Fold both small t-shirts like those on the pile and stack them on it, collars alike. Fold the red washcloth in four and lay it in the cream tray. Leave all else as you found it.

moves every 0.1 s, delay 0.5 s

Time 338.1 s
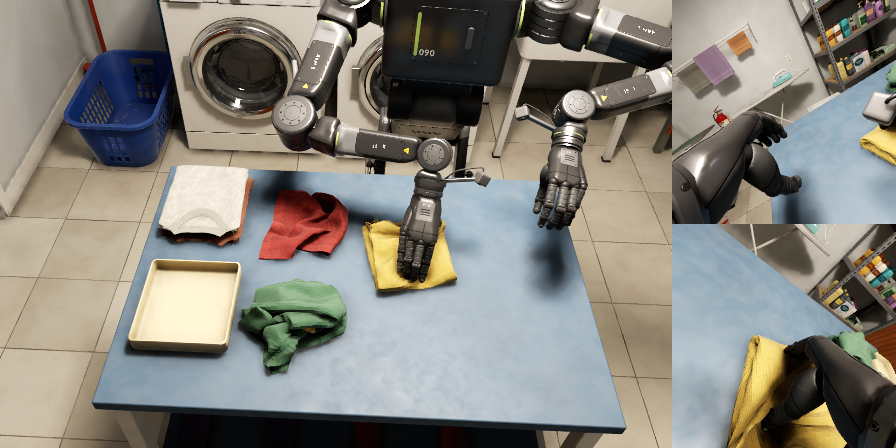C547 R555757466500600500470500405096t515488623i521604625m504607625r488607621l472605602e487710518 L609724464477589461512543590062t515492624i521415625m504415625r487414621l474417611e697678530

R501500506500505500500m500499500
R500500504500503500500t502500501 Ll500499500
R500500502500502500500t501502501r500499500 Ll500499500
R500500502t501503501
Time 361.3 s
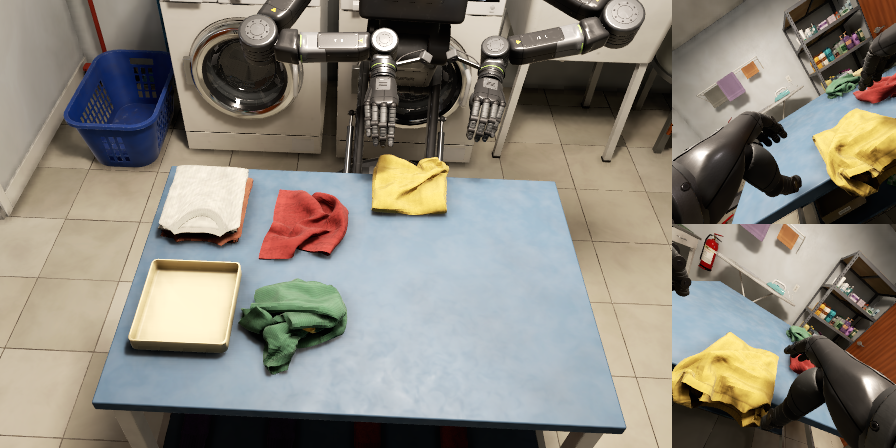C547 R539737542505590457487458410096t515488623i521604625m504606625r487607622l472605602e461705593 L588734540478581446512557581062t515492624i521415625m504415625r487414621l474418611e678691595

R498499504498499500500 L498500504499500500500t500508500i500491500m500492500r500492500l499489496
R497500507496498500500 L496501507t500513500i500487500m500487500r501487500l499486495
R496501511494496501500 L493502511498500500500t501516499i500487500m500484500r501484500l499485493
R496502515493495501500 L491504514496500500500t501513499i500491500m500487500r500490500
R495504518491495501500 L488507518495500500500i500493499r500493500l499493496
R495506519489494501500 L488509519494500500500
R495508519487494501500e487507515 L487511519493500500500
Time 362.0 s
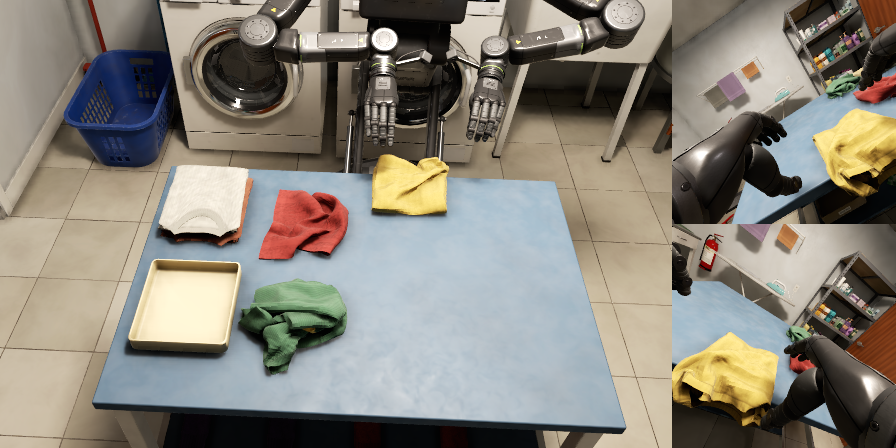C547 R539737543505590456488457411096t515488623i521604625m504606625r487607622l472605602e460705594 L588734541478581445512558581073t515497624i521409625m504409625r487408621l473410609e678692595

R495510518487494501500e488507515 L488512518492500500500
R496511517487494500500 L489514516491500500500
R496513515488494500500 L490516514491500500500e484523497
R498513512487494500500 L490516512491500500500e484522497
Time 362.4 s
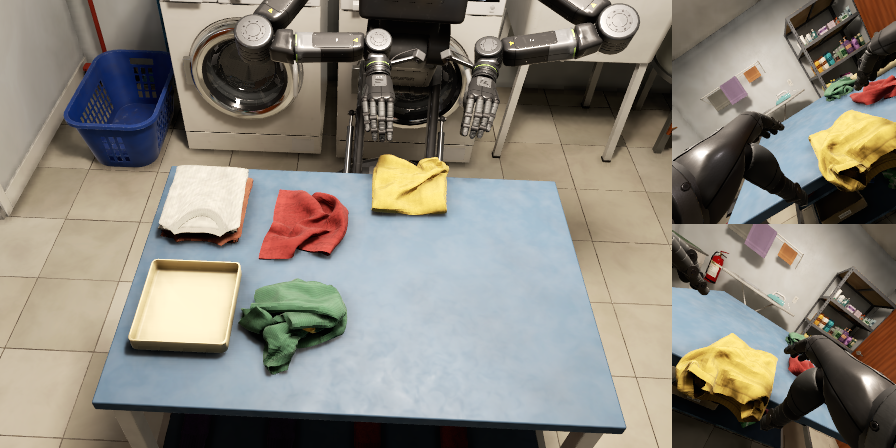C547 R538739548507585447494447415096t515488623i521604625m504606625r487607622l472605602e456708598 L584736546478578441512562578096t515512623i521395625m504394626r488394621l473400604e675698593

R498514510487495500500 L490517510491500500500e484522498
R499516507487496499500 L490519508490500500500e484522500
R499517505487496499500 L491521506489500501500
R501521504486496499500 L492523504488501501500
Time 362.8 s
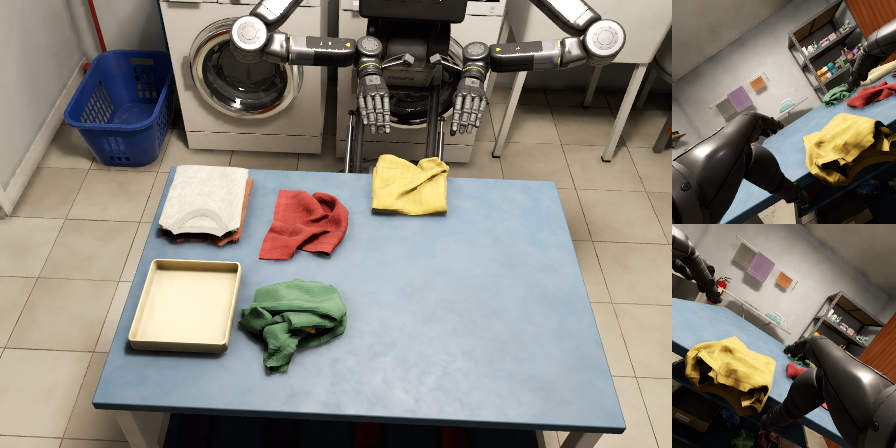C547 R536742554511574434501433425096t515488623i521604625m504606625r487607622l472605602e452711604 L580741552478571433512570570096t516513623i521394624m504394625r488393621l473399604e669707592

R501525504486497500500 L493525503488502501500
R502527503487498499500e514518503 L493526503487503502500
R502526501488498499500e515517501 L494526502487503502500
R503523498489498499500e516515499 L495523499488502502500
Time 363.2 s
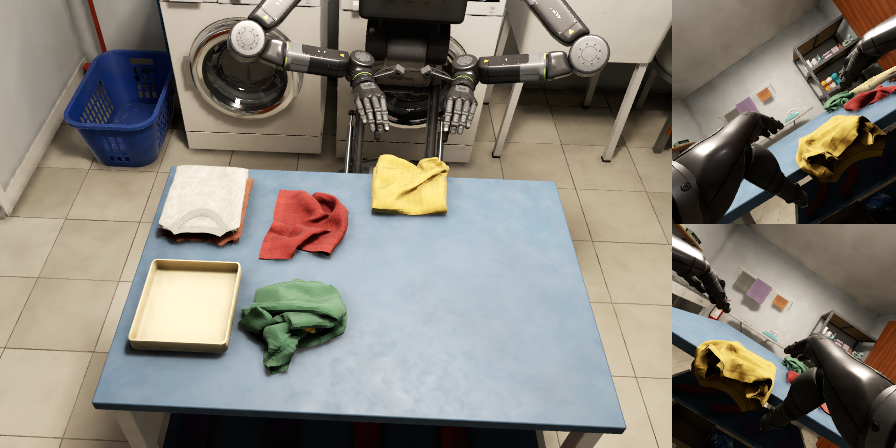C547 R536748557516560422506420440096t515488623i521604625m504606625r487607622l472605602e451715609 L576748556478560423511580559096t516513623i521394624m504394625r488393621l473399604e663715592

R502519493490499500500 L496518493490502501500
R500511484493500500500 L497511484493501501500
R499505477496500500500 L499505476496500500500e492498492
R499501472 L499500472e494494490
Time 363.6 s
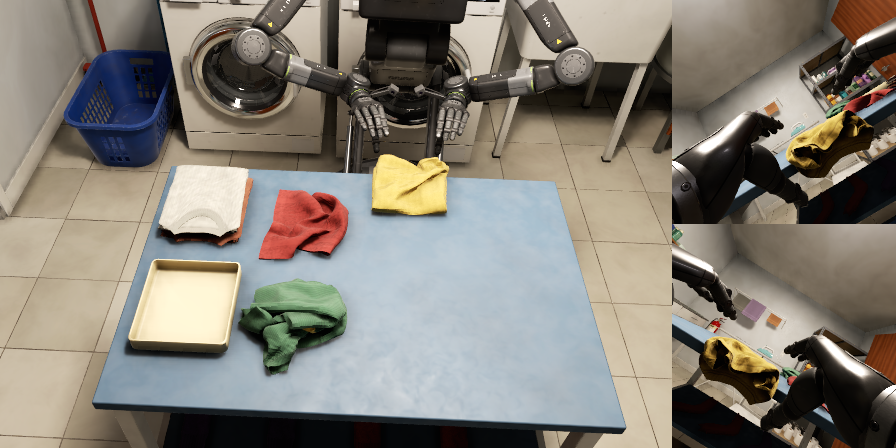C547 R537758558520545413507411456096t515488623i521604625m504606625r487607622l472605602e455722610 L573758557474545415511589544096t516513623i521394624m504394625r488393621l473399604e657723594

R499499472 L499499472e495493490
R499498475 L499498476500500500500
R499497480 L499497481
R500497486 L499497486
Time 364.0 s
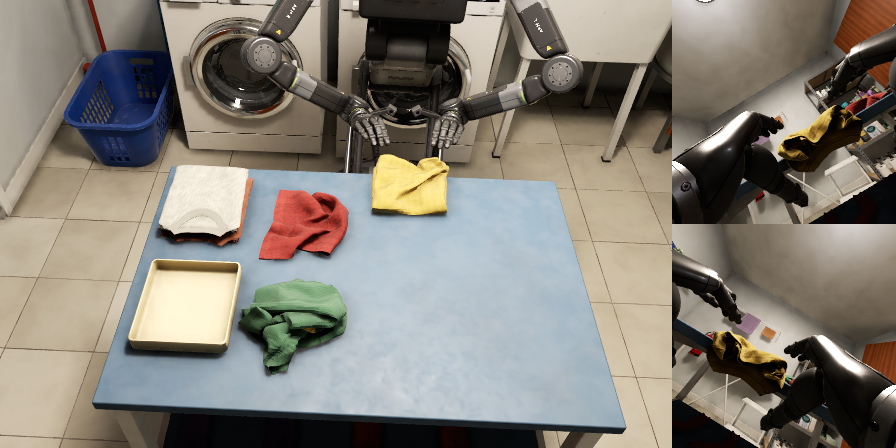C547 R537763553521535409507407465096t515488623i521604625m504606625r487607622l472605602e460726609 L572763551472536411510593534096t516513623i521394624m504394625r488393621l473399604e653726593

R500496490 L500497490
L500498495
hold
hold
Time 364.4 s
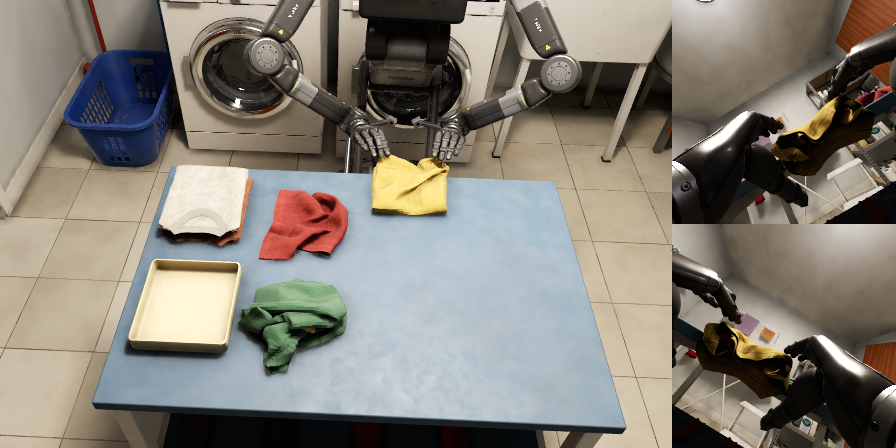C547 R537763544521535409507406466096t515488623i521604625m504606625r487607622l472605602e462724606 L571763543472535411510594534096t516513623i521394624m504394625r488393621l473399604e651724590

hold
hold
hold
hold
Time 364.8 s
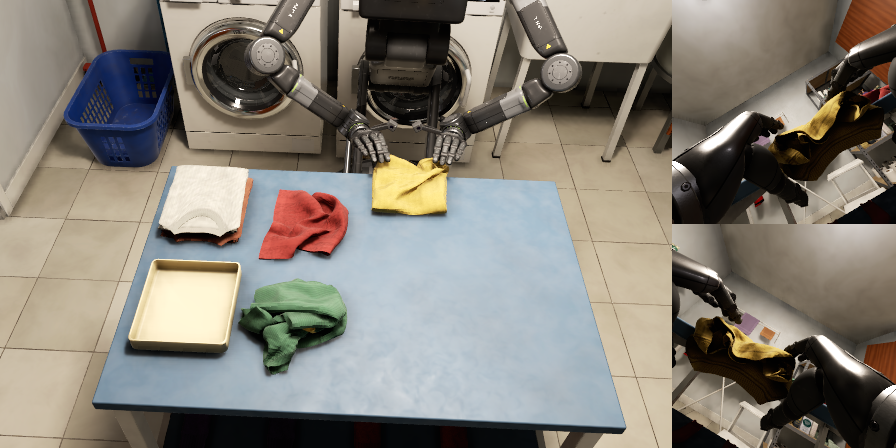C547 R537762540521535409507406465096t515488623i521604625m504606625r487607622l472605602e462723605 L571762539472535411510594534096t516513623i521394624m504394625r488393621l473399604e651723589

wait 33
R500501498494500500500 L499501499495500500500
R501503497489500500500 L498503497490500500500
R502504496488500501500 L498503496488500501500
R501502495490500501500e514507496 L499502495489500501500
R500501495492500500500e512504495 L499500495492500501500
R500500495494500500500 L499500495494500500500
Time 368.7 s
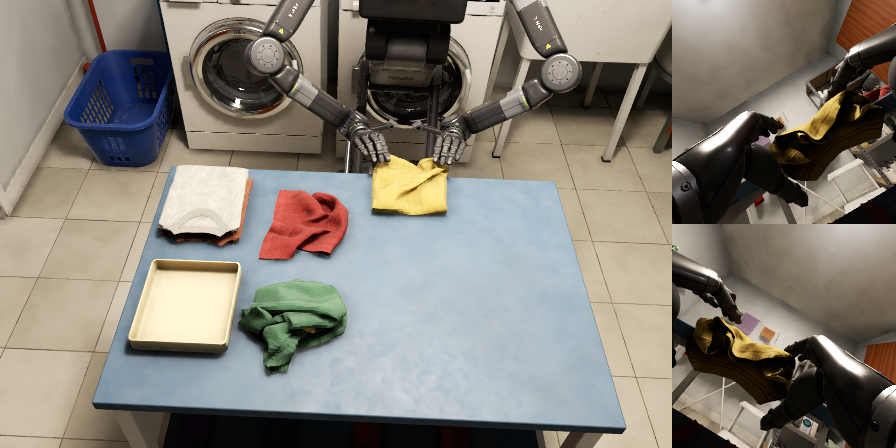C547 R537762540521533408507406467096t515488623i521604625m504606625r487607622l472605602e462724605 L571762539472534410510594532096t516513623i521394624m504394625r488393621l473399604e651724589

R500499495496500500500 L499499495496500500500
R500498495497501500500 L500499495497500500500
hold
R500499499499500500500 L500499499
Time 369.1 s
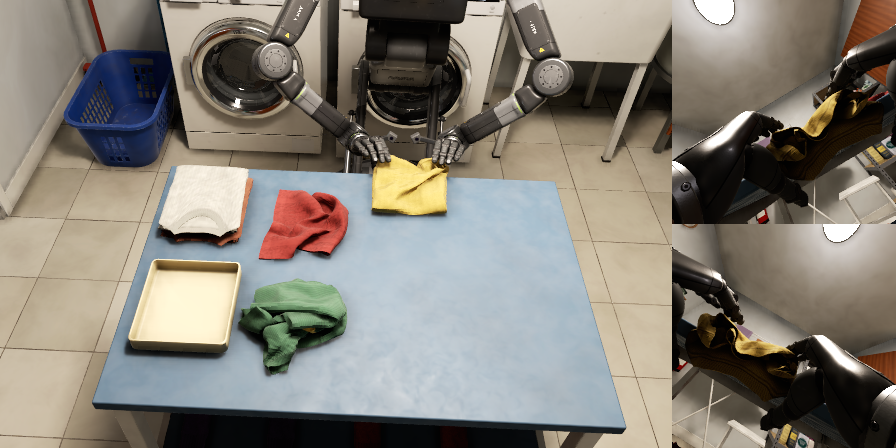C547 R537763538521520404508402481096t515488623i521604625m504606625r487607622l472605602e468727604 L571763537472520406509598518096t516513623i521394624m504394625r488393621l473399604e646727590

hold
hold
hold
hold
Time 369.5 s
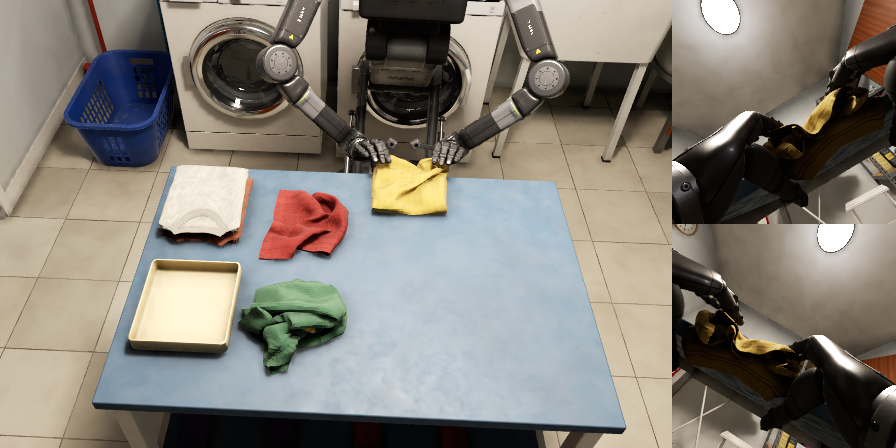C547 R537763536520516403508401486096t515488623i521604625m504606625r487607622l472605602e470728603 L570763535472516405509599514096t516513623i521394624m504394625r488393621l473399604e644728589

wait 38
R500499502t500506502i500498501m500497501r500499500l500499501 L500498502t499494502i500501501m500502500r500502500l500503501
R500498503t500511502i500495501m500494501r500495500l500497502 L500498503t499490502i500505502m500505500r500505500l500505503
R500498504t500509501 L500498504i500505501r500505500l500505503
R500498504t500505500i500495500m500496500r500495500l500497501 L500498504t500495500i500507501m500505500r500505500l499505502
R500499504t500503500i500496500m500496500r500495500l500497502 L500498504t500497500i500505500m500505500r500505500
R500498504t500505500i500496500m499496500r500495500l500499501 L501498504t500497500i500504500m500505500r500505500l500505501
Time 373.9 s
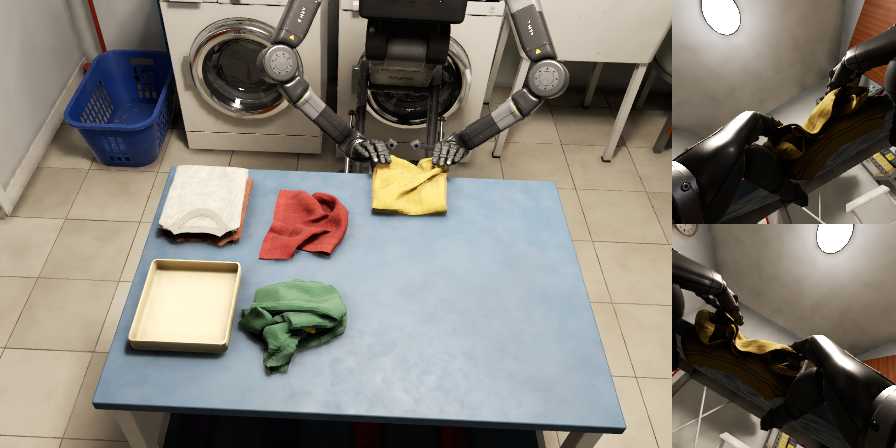C547 R537763536520515403508401486096t515489623i521604625m504605625r487606622l472604602e470728603 L570763535472516405509599514096t515511623i521395624m504394625r488394621l473401605e644728589

R500498504i500496500m499496500r500495500l500501500 L501498504t500497500i500503500m500505500r500505500l500504500
R500498504t500505500m500496500r500495500l500498501 L500498504t500497500i500504500m500505500r500505500l500502500
R500498504t500505500i500497500m500496500r500495500l500496502 L500498504t500497500m500505500r500505500l499499499
R500498504t500505500i500497500m500495500r500495500 L500498504t500497500i500503500m500505500r500505500l499497498
